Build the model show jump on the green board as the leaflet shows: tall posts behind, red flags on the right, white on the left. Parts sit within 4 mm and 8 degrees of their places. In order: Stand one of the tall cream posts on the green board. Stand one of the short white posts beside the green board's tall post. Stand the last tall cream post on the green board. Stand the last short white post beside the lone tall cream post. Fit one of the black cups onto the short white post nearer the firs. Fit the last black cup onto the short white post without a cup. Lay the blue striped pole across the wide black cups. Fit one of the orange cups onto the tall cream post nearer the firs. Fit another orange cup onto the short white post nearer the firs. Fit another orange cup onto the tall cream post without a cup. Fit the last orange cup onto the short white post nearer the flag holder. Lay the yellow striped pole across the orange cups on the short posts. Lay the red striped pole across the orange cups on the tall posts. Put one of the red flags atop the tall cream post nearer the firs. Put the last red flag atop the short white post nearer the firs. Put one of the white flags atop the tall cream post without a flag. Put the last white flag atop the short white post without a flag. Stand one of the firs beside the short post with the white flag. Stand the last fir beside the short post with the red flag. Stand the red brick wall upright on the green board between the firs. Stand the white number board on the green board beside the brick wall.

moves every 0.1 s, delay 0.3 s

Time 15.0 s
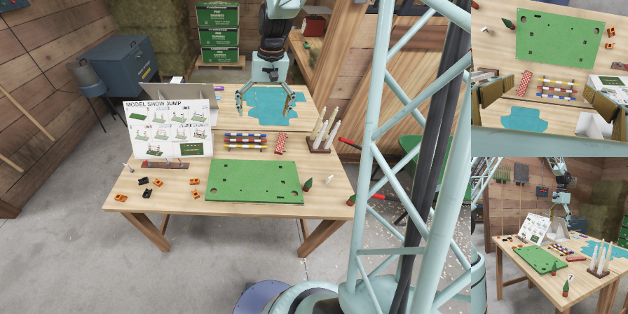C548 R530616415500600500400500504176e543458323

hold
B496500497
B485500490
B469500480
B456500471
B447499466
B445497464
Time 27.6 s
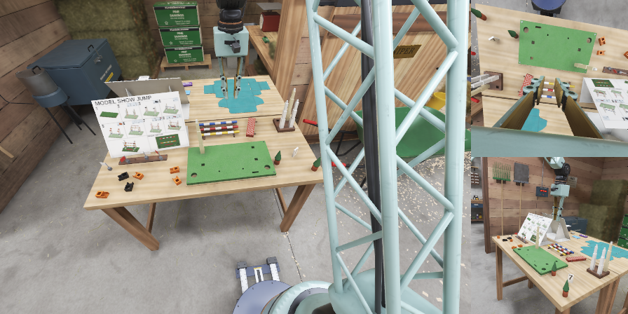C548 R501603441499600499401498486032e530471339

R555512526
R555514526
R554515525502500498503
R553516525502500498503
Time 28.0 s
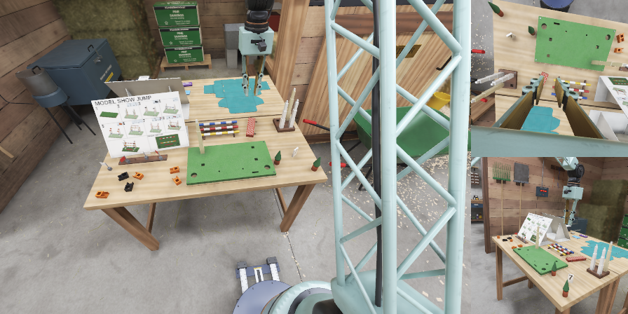C548 R528607454499600499401498486032e542476347

R553518525501500499503
R554520525501500499503
R550521523
R544520520
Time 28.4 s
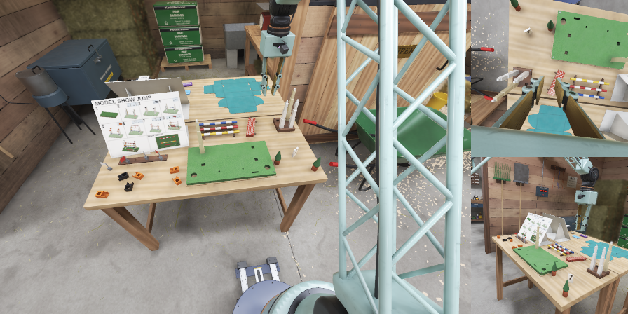C548 R551614464499600499401499486035e553484356

R534520516
R522517511
R510511506
R503505503
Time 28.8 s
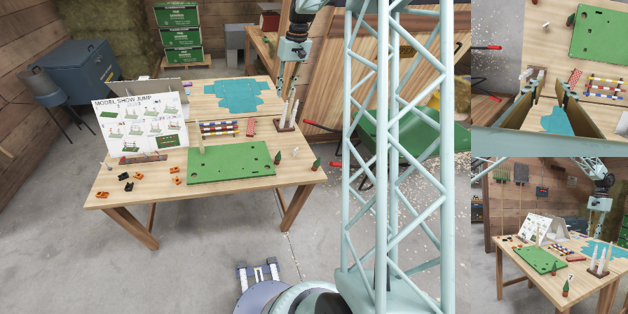C548 R568621472499600498401498486035e563494364

R500501500
hold
hold
hold
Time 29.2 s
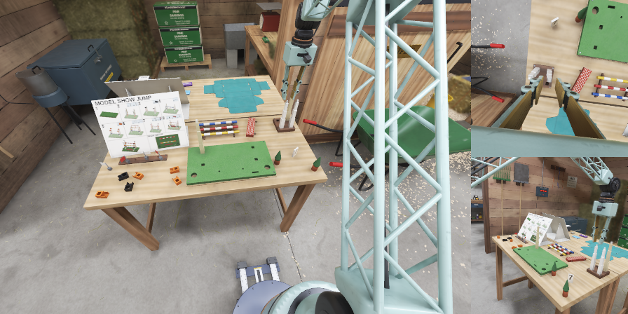C548 R572625474499600499401499486035e564495366

hold
hold
hold
R499506501
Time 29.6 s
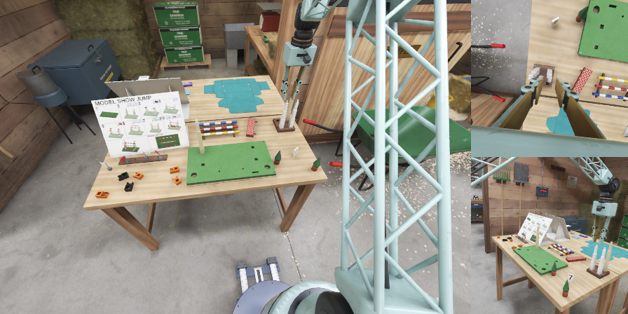C548 R572625474500600500401500486035e564495366

R499514501500501500500
R500523501
R500526500
R500524500
R500520500
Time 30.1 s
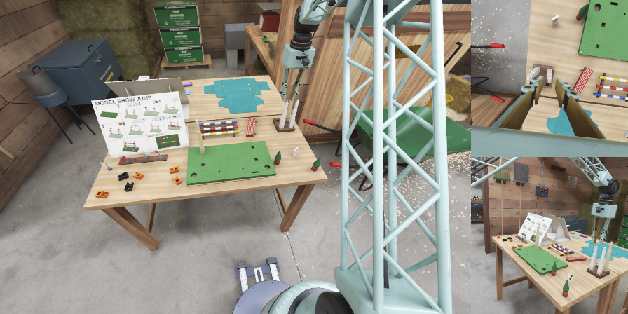C548 R572632474500600500401500487035e564497367

R500514500
R500511500501500500472
R500506500
hold
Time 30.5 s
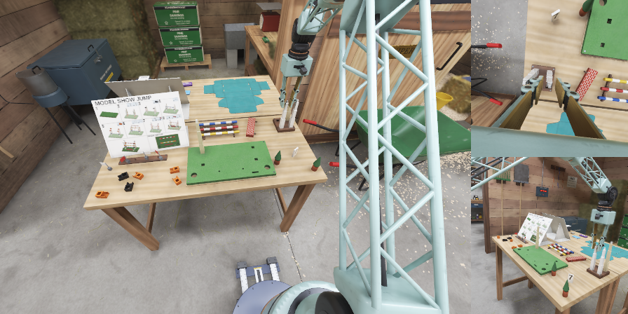C548 R572640474500600500401500487035e564501370

hold
hold
hold
R500499500
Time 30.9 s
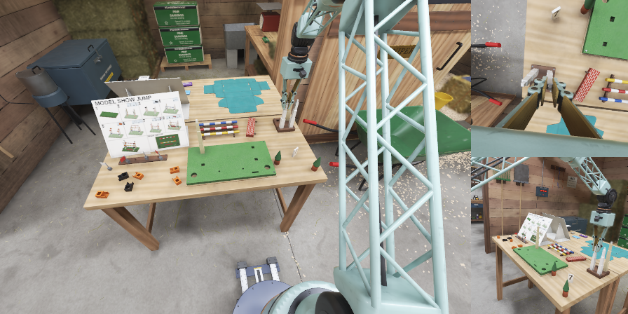C548 R572641474500600500401500487013e564501370

R500493500
R499486500
R497481498
R492481494
R481484487
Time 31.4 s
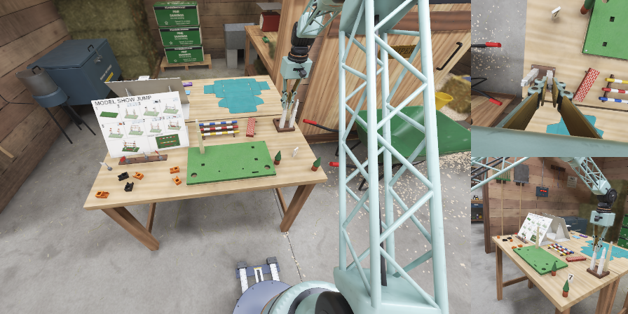C548 R572638474500600501401500487013e564500369

R468486479
R457489472499500499500
R451490467
R448493465
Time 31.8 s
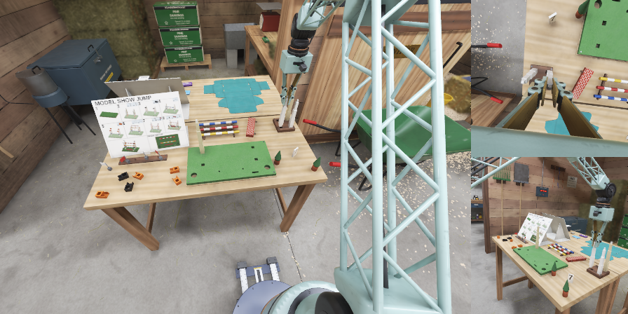C548 R564631469500600501401500487013e560492363

R447495464
R447496464
R447496464
R447497465
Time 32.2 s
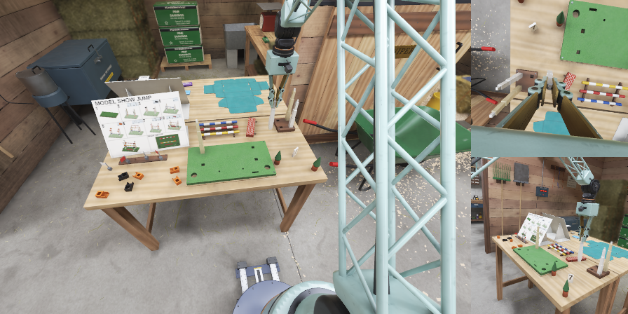C548 R546628457501600502401502487013e547481353

R447498465
R446499465
R447499464
R447500464
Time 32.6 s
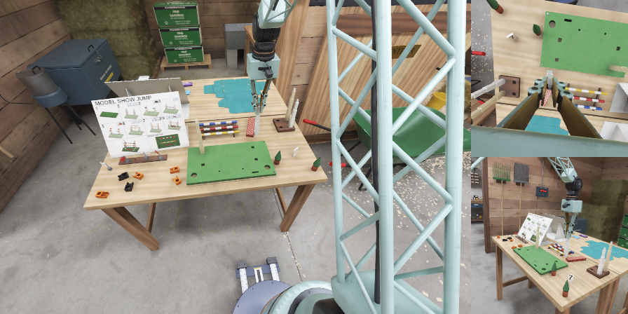C548 R523627442502600501401502487013e536474344

R447500465
R447502465
R447502465
R446503465
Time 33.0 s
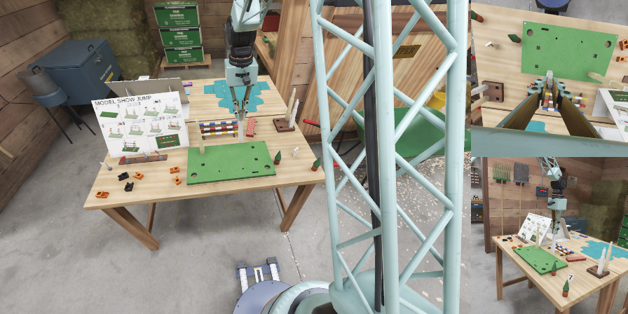C548 R501627427502600501401502487013e524469335

R447504465
R449505466
R453507469
R462509476
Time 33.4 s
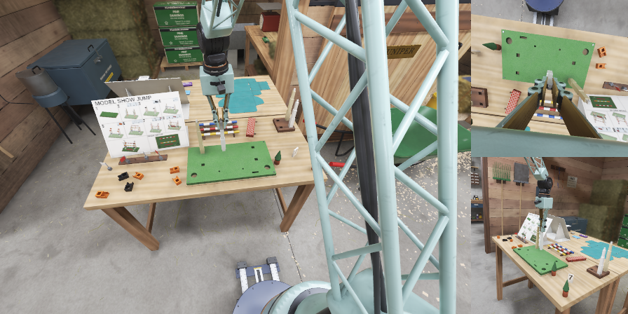C548 R479628412502600501401502487013e513467327

R473511484
R486512492
R496512497
R500508500
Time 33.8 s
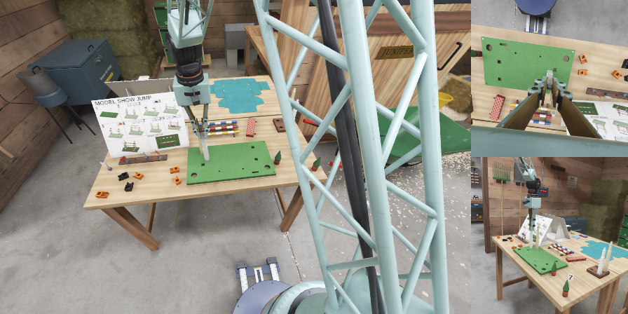C548 R461631400502600501401502487013e504468324

hold
hold
R500500501
R500502501
